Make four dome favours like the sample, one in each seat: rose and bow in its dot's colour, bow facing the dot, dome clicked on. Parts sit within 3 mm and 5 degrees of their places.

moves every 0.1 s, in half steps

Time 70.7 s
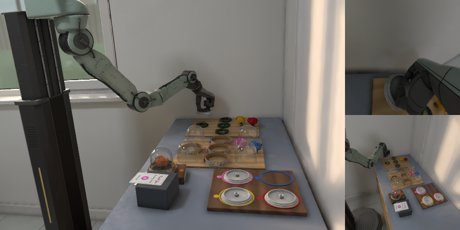C515 R539617688500600500580500560003t522538629i525566631m508553578r486550570e451579614

R507460465
R509470457500506502500
R511478447500512502500
R516488428500516500500
R521494408500518500500
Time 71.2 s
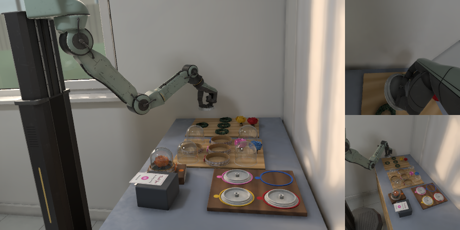C515 R542610674500600501584499554003t522538629i525566631m508553579r486551570e451582608

R522496396500518502500i501497498m500500501r500499501
R523498394498518501500i501496498
R524498395498518500500
R523498394498518500500m500500499r500501499
R522496396498518500500
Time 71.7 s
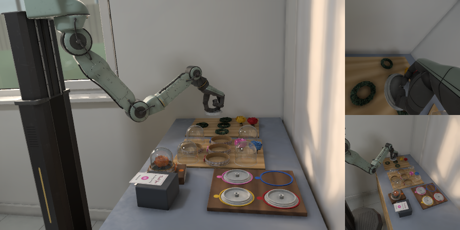C515 R548609644500600500592500538003t522538629i525566631m508553579r487550571e450587596

R522496396500518500500
R523496394500518502500
R522498396498516501500t500502499i500497498
R524498397498516500500m500500501r500499501
R522496396498518500500m500500502r500499502
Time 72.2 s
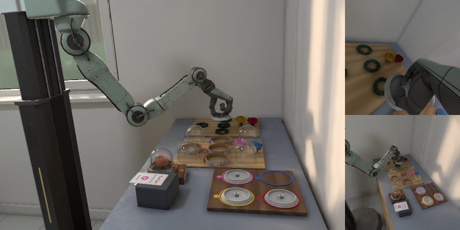C515 R554608615500600500598500522003t522538629i525566631m508553578r487551570e451588586

R522496396498518500500m500500503
R522496396500518500500
R523496394500518500500
R523496394498516500500
R522496396498516500500
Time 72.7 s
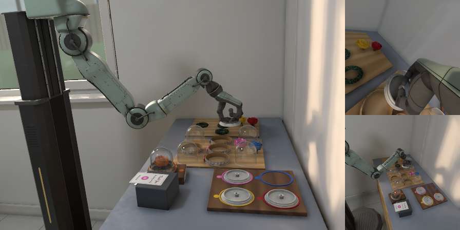C515 R561607586500600500600500506003t522538629i525566631m508553581r487550572e454587576

R522496396498518500500
R522496396498518500500i501496498
R524496397500518500500t500503499
R524496397500518500500m500500499r500500499
R523496394498518500500i501495498m500500498r500500498
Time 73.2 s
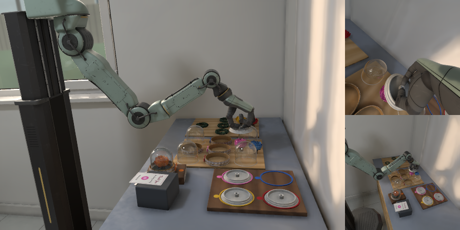C515 R567606557500600501599500489003t522538629i525566631m508553581r487550572e459584565

R520496396498518500500m500500497
R522496396498518500500r500501499
R522496396498516500500r500501499
R522496396498516500500
R524496397499518498500
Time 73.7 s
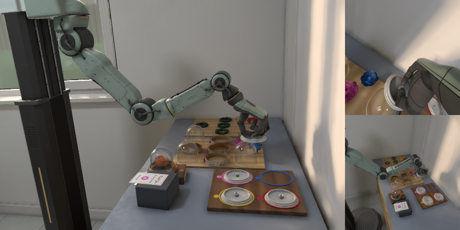C515 R573605528499600500596501473003t522538629i525566631m508553578r487551569e465576554

R524496397499518498500
R522496398498518500500
R521498402498520500500
R518506420499518498500
R513516439499514498500
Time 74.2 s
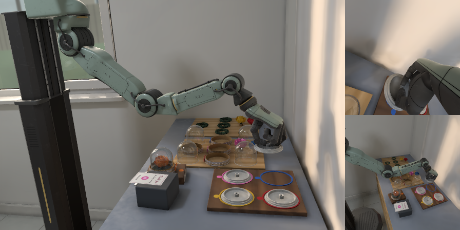C515 R579605501499600500590501456003t522538629i525566631m508553578r487551569e472565542

R509532455
R509546465
R506558477
R504562491
R502554500
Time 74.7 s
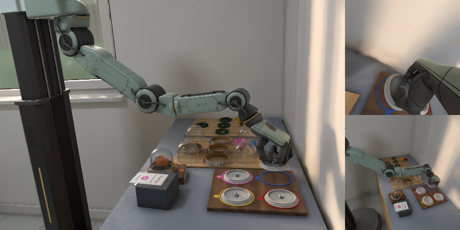C515 R580618491500600500588501453003t522538629i525566631m508553578r487551569e474560538

R501538502
R500520502
Rt500502499i500497498m500500501r500499501
Rm500500502r500499502
Rm500500503r500499503
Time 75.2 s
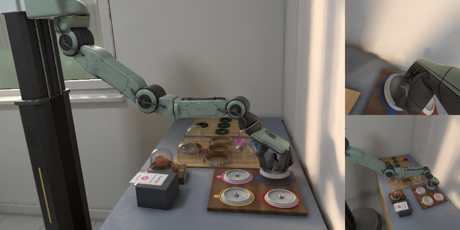C515 R581624492500600500588500453003t522538629i525566631m508553579r487550570e474561538

R501502502
R506508501
R511514499
R508520500
R502524500
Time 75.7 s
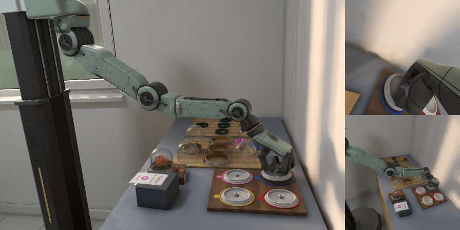C515 R582626492500600500588500453003t522538629i525566631m508553581r487550572e476558537

R500520500
R500514500
R500510500
R500504500
hold
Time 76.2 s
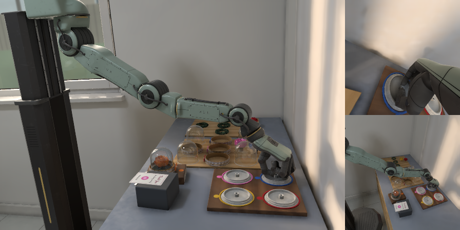C515 R582630492500600500588500453003t522538629i525566631m508553581r487550572e477556537

hold
Rt500501500i500498499
Rt500500501i500499500
Rt500499500i500501500
hold
Rt500499499i500501499
Rt500498500i500501500
Rt500494500i499506500
Rt500493500i498514499m500499504r500499504
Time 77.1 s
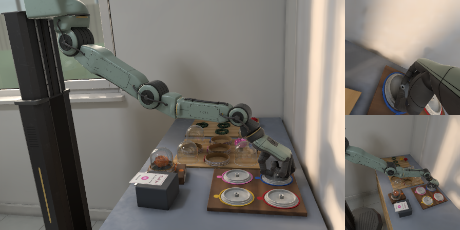C515 R582630492500600500588500453011t522532629i524571631m508553581r487550572e476556537

Rt500496500i498515499m500499506r500499505
Rt499500500i499512499m499500506r500499505
R500492500t500502500i500501500m499500505r500499504
R500478500t500501500i500500501
R500460500t500502499i500497500m500500499r500501500
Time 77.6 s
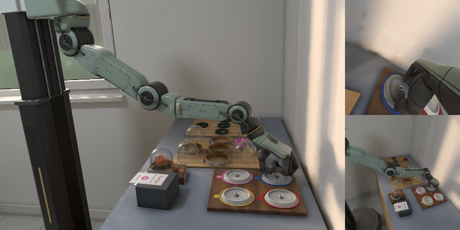C515 R582627492500600500588500453017t522531629i523582630m508552590r487548579e476558537

R500440500t500503499i500496499m500500496r500500496
R499430506t500502500i500497500m500500501r500500501
R497430514i500499500m500500502r500500501
R493440527t500499501i500500501r500500503
R492452541501498502500t500499500i500499500r500500501
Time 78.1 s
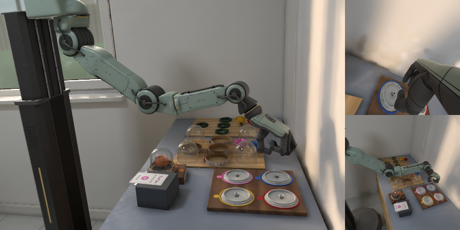C515 R581609496501600500589499453014t522533629i523580630m508552589r487548580e474562540

R485470560501492502500t500502499i500496499m500500498r500500498
R480484580500482500500t500501500i500500501m500500501r500501500
R476498595500478500500i500501500m500500501r500500501
R475506601501480502500
R475508601501482502500
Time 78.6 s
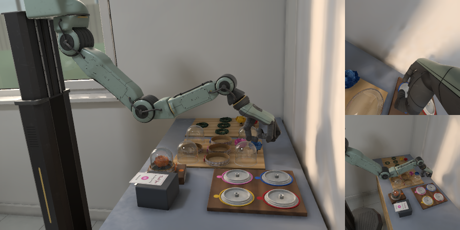C515 R576607517500600499594499466013t522534629i523579630m508552590r487548580e467573550

R476508603502484500500
R476510603502484500500
R474510603501482502500
R474508603501482502500
R476508603502482500500
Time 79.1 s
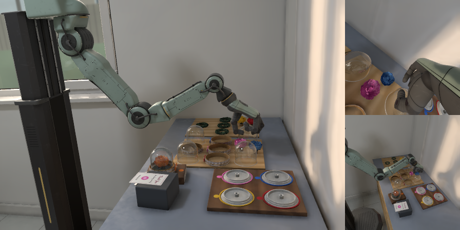C515 R569609545500600500598500482013t522534629i523579630m508552590r487548580e459583561

R475508601502482500500
R475506601500484500500
R475506601500484502500
R475508601501482502500
R477508601502482500500
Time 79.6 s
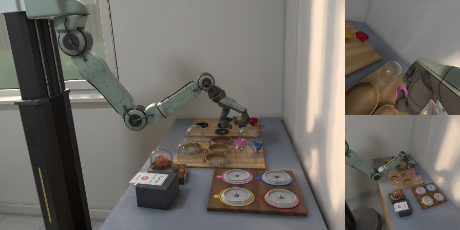C515 R561611576500600499600500500013t522534629i523579630m508552590r487548580e453588572

R475508601502484500500
R475506601502484500500
R475506601502482500500
R475506601502482500500
R475506601500484500500
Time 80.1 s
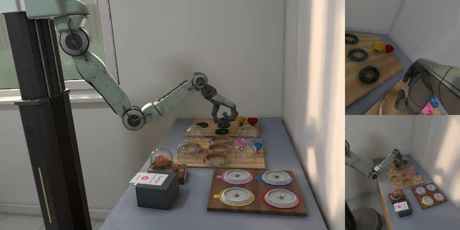C515 R554612604500600500599500516013t522534629i523579630m508552590r487548580e448591581

R475506599500484500500
R476508597502482500500
R479516583502484500500
R485528560502490500500
R489534536502494500500
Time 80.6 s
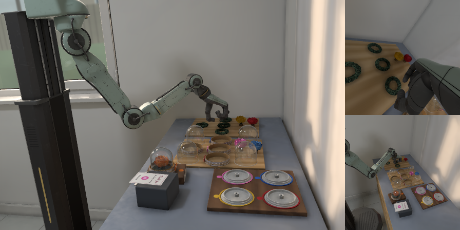C515 R549616626500600500596500528013t522534629i523579630m508552590r487548580e445591588

R494534515
R499526504500500500500
R502512500
R500502500
hold
hold
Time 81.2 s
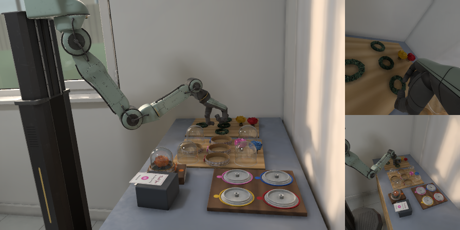C515 R548622628500600500596500529013t522534629i523579630m508552590r487548580e443592588

R500512498
R500528500
R500540500
R498546500
R498542500
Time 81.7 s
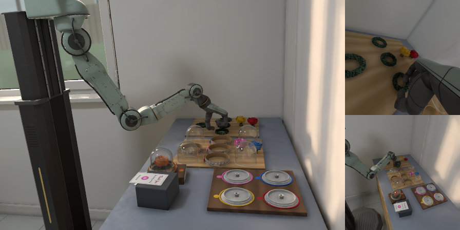C515 R548630628500600500596500529013t522534629i523579630m508552590r487548580e441593588

R500528500
R500512500
R500504500
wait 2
Rt500501500i500499500
Rt500505500i500496500
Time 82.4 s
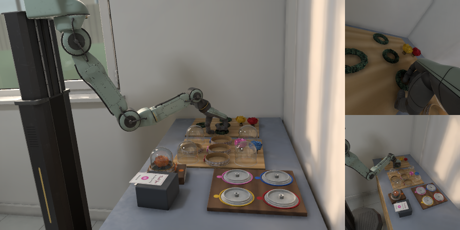C515 R548634628500600500596500529013t522534629i523579630m508552590r487548580e440594588

hold
Ri500495500
Ri500495500
Rt500501500i501495500
Rt500501500i501495500
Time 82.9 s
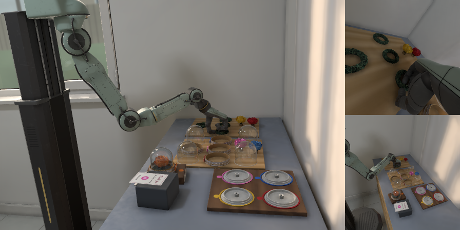C515 R548634628500600500596500529005t522539629i524573630m508552590r487548580e440594588

Rt500502500i501495500
Rt500499500i500499500
Rt500501499i500499499m500500498r500500498
R500498500t501503498i500498498m500500496r500500496
R500484500t501505498i501496498
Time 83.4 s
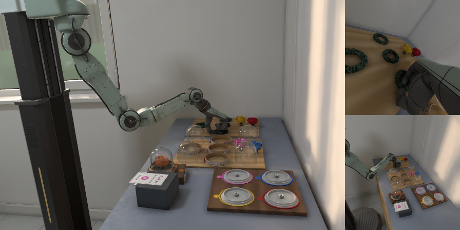C515 R548634628500600500596500529003t522539629i524570630m508552588r487548578e441594588

R500468500m500500496r500500496
R500454500m500500496r500500497
R500446500t500503499m500500496r500500497
R500442498m500500496r500500497
R501442496m500500496r500501497
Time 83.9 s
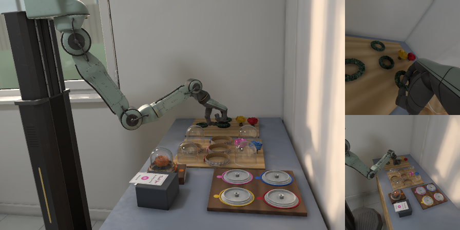C515 R548621628501600500596500529002t523540628i525570631m508552581r487548573e443592588

R501444488
R503448478
R504456468i500496498m500501499r500501498
R505466456500502502500
R509478440500512502500
